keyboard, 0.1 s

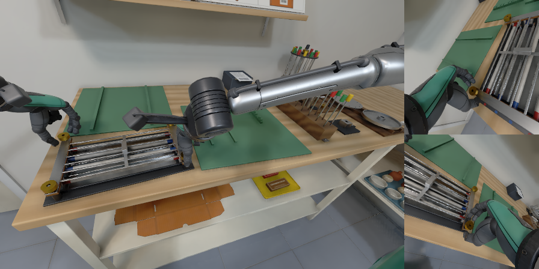R -10 310 298, 1 100 0, -20 0 98, 37, tips 15 21 124, 24 73 125, 7 73 125, -10 39 64, -22 40 58. L -326 311 335, -1 100 0, -26 0 -97, 37, tips 15 -21 124, 23 -73 125, 6 -73 125, -10 -40 66, -22 -39 59. Base. Head -22 25. Camera 1185, 6 63 77, 99 -10 0

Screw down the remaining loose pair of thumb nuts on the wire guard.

R> q10 ring 0 1 0 L> q10
